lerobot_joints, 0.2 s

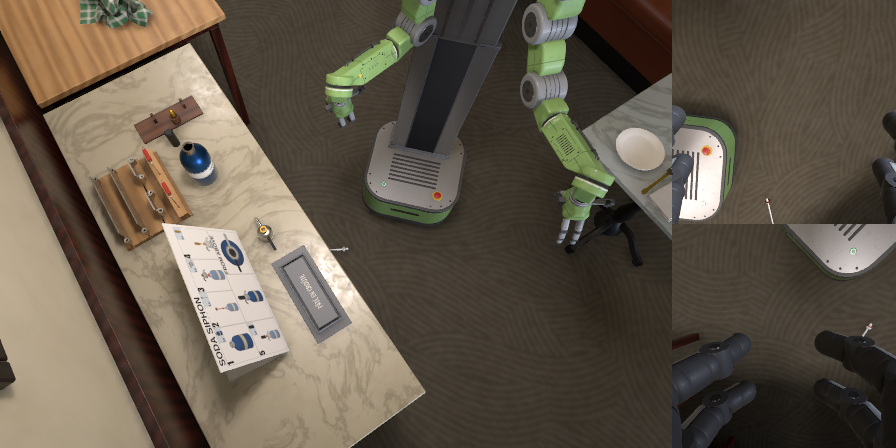R joints 35 -26 9 109 124 128 53, 196 -332 835, -25 -4 -97, 68 71 -20, 41, tips 18 -29 147, 18 28 147, -18 29 147, -18 -29 146. L joints 26 -5 35 73 127 122 -64, 439 425 916, -2 20 -98, 99 10 0, 126, tips 18 73 147, 18 -73 147, -18 -73 147, -18 73 147. Torso joints 842. Base. Camera 1065 -132 2180, -33 -8 -94, -24 97 0
{"right_j1.pos": 35.2, "right_j2.pos": -26.2, "right_j3.pos": 9.2, "right_j4.pos": 108.6, "right_j5.pos": 124.2, "right_j6.pos": 127.6, "right_j7.pos": 52.9, "right_grip.pos": 33, "right_thumb_x.pos": 18.4, "right_thumb_y.pos": -29.0, "right_thumb_z.pos": 146.8, "right_index_x.pos": 18.4, "right_index_y.pos": 28.3, "right_index_z.pos": 146.8, "right_middle_x.pos": -18.4, "right_middle_y.pos": 28.5, "right_middle_z.pos": 146.5, "right_ring_x.pos": -18.4, "right_ring_y.pos": -28.5, "right_ring_z.pos": 146.5, "left_j1.pos": 26.1, "left_j2.pos": -5.3, "left_j3.pos": 34.8, "left_j4.pos": 73.0, "left_j5.pos": 127.2, "left_j6.pos": 121.8, "left_j7.pos": -64.1, "left_grip.pos": 100, "left_thumb_x.pos": 18.4, "left_thumb_y.pos": 73.0, "left_thumb_z.pos": 146.6, "left_index_x.pos": 18.4, "left_index_y.pos": -73.0, "left_index_z.pos": 146.6, "left_middle_x.pos": -18.4, "left_middle_y.pos": -73.0, "left_middle_z.pos": 146.6, "left_ring_x.pos": -18.4, "left_ring_y.pos": 73.0, "left_ring_z.pos": 146.6, "t1.pos": 842.0, "forward.pos": 0.0, "left.pos": 0.0, "turn_left.pos": 0.0}

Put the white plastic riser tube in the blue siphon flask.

{"right_j1.pos": 23.3, "right_j2.pos": -20.8, "right_j3.pos": 5.1, "right_j4.pos": 104.3, "right_j5.pos": 131.1, "right_j6.pos": 120.5, "right_j7.pos": 77.4, "right_grip.pos": 33, "right_thumb_x.pos": 18.4, "right_thumb_y.pos": -29.1, "right_thumb_z.pos": 147.0, "right_index_x.pos": 18.4, "right_index_y.pos": 28.8, "right_index_z.pos": 146.9, "right_middle_x.pos": -18.4, "right_middle_y.pos": 29.4, "right_middle_z.pos": 147.0, "right_ring_x.pos": -18.4, "right_ring_y.pos": -28.5, "right_ring_z.pos": 147.0, "left_j1.pos": 26.1, "left_j2.pos": -5.3, "left_j3.pos": 34.7, "left_j4.pos": 73.0, "left_j5.pos": 127.2, "left_j6.pos": 121.8, "left_j7.pos": -64.1, "left_grip.pos": 100, "left_thumb_x.pos": 18.4, "left_thumb_y.pos": 73.0, "left_thumb_z.pos": 146.6, "left_index_x.pos": 18.4, "left_index_y.pos": -73.1, "left_index_z.pos": 146.5, "left_middle_x.pos": -18.4, "left_middle_y.pos": -73.1, "left_middle_z.pos": 146.5, "left_ring_x.pos": -18.4, "left_ring_y.pos": 73.1, "left_ring_z.pos": 146.5, "t1.pos": 842.0, "forward.pos": 0.0, "left.pos": 0.1, "turn_left.pos": 0.0}
